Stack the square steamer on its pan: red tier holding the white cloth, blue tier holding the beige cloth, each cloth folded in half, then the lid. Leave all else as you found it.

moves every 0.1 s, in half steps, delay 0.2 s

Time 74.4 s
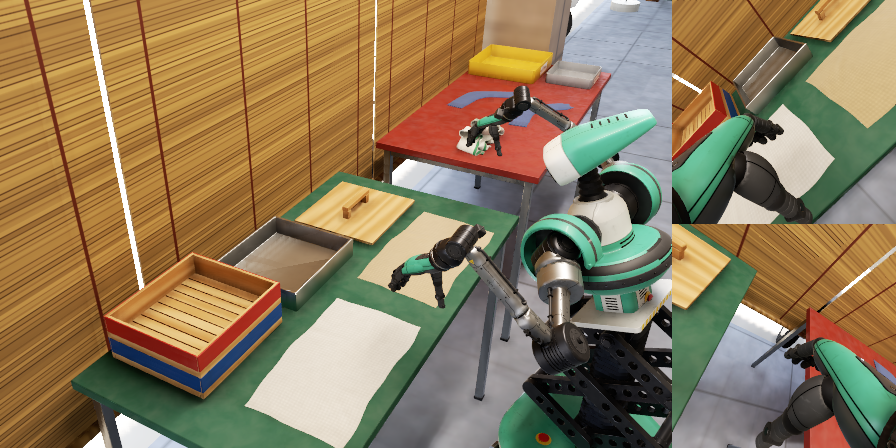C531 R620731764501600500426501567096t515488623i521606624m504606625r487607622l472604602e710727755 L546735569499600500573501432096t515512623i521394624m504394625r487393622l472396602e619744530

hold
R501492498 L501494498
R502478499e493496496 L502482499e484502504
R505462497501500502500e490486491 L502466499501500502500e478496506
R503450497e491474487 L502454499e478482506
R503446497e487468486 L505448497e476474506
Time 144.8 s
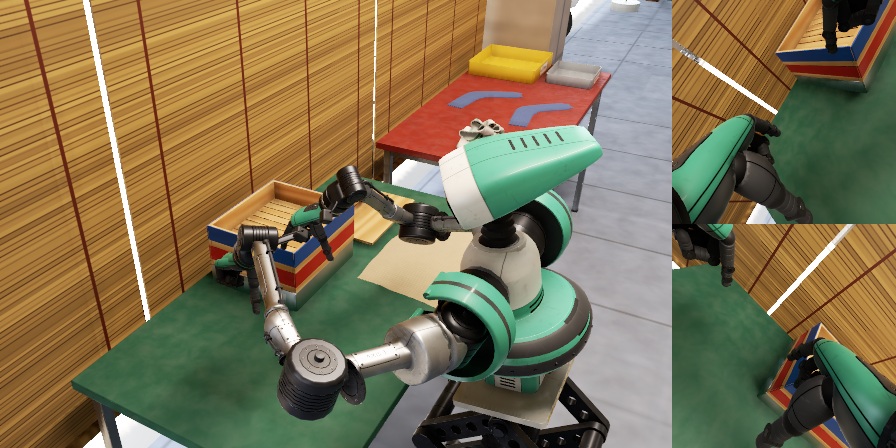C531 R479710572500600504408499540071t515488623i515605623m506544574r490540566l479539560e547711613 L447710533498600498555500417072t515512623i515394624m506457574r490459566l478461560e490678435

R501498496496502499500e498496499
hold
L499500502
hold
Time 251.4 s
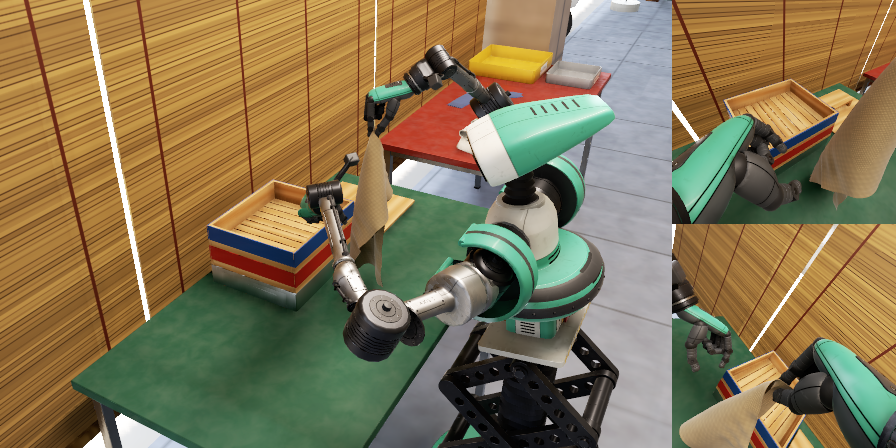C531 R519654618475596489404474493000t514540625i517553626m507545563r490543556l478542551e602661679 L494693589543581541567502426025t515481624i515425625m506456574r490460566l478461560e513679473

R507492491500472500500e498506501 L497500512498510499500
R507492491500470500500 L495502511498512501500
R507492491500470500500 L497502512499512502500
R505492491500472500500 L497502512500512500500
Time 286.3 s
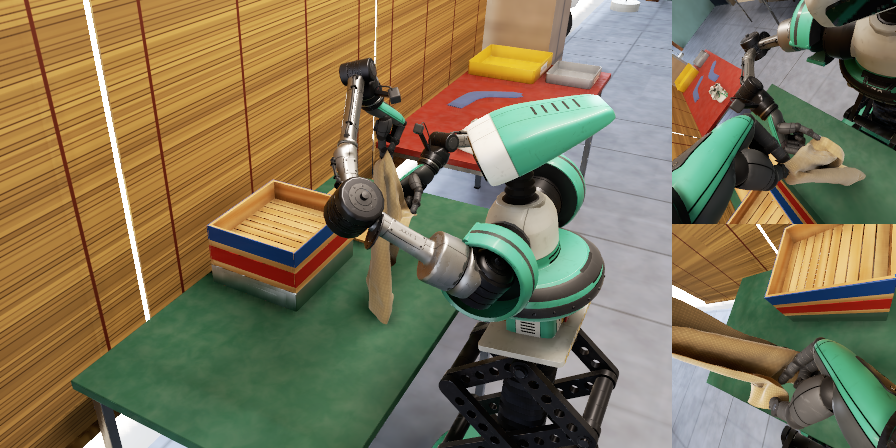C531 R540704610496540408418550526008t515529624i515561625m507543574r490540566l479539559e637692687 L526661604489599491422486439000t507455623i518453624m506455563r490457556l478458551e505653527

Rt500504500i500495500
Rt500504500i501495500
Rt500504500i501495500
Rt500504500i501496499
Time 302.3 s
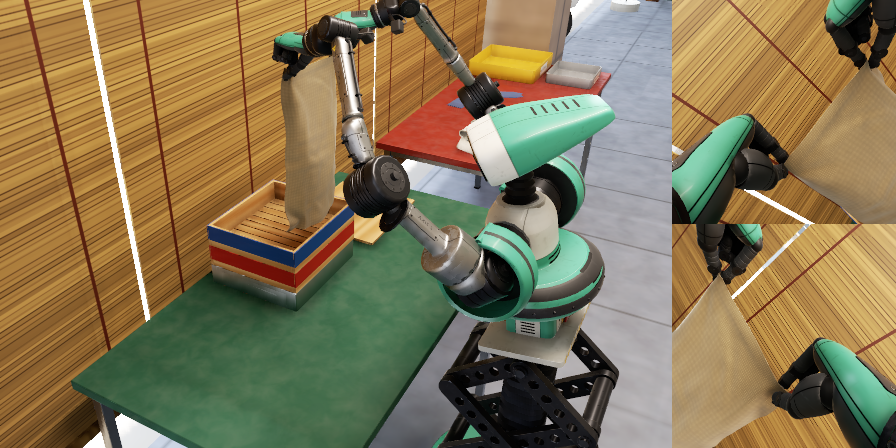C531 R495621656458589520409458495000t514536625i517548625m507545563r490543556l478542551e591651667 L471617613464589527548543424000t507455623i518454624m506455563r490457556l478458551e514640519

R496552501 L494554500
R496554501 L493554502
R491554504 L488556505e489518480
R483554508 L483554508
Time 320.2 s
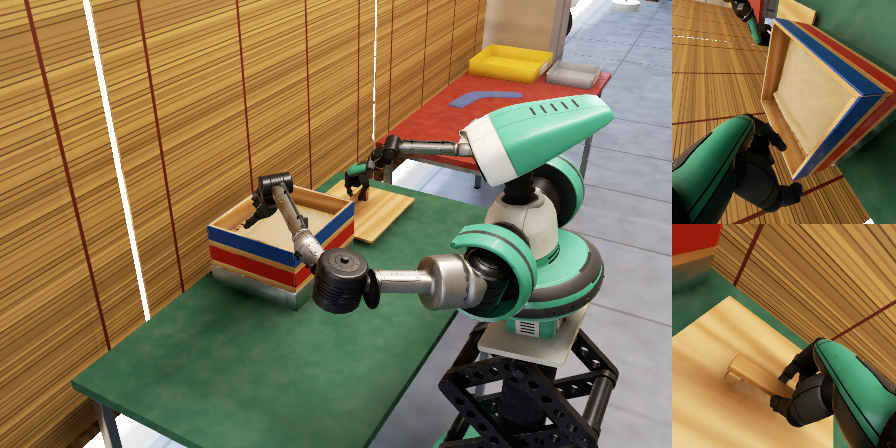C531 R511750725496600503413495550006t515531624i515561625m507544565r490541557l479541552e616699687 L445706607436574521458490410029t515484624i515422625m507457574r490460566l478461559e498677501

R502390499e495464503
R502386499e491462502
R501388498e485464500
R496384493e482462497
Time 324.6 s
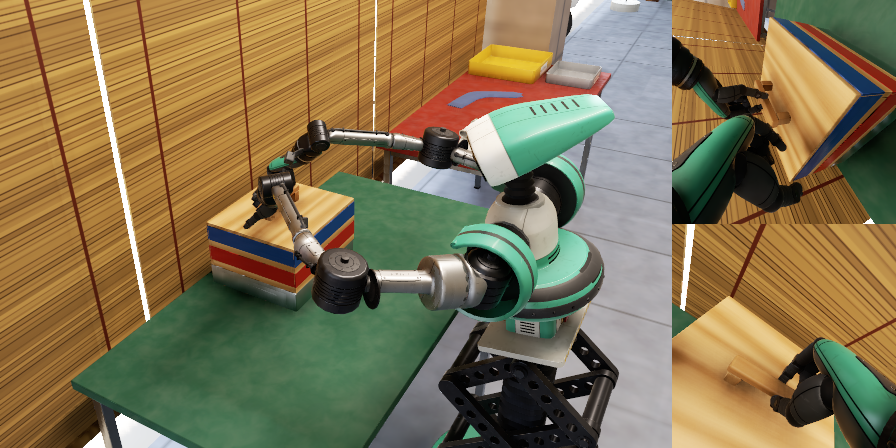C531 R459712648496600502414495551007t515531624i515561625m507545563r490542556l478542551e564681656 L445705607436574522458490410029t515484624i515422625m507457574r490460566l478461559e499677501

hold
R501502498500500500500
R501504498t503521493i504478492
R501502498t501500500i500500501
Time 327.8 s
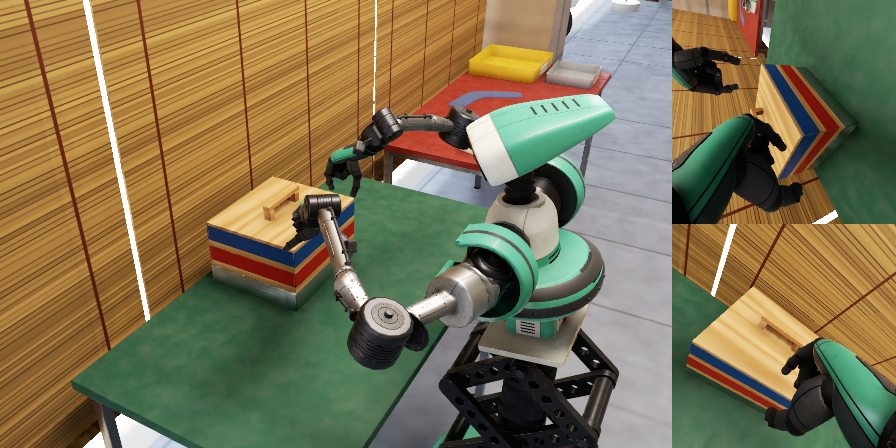C531 R500695625496600501414496551031t515515624i515579626m506544574r490540566l478539559e580673671 L471703577436574521459490410029t515484624i515422625m507457574r490460566l478461559e515682470

done
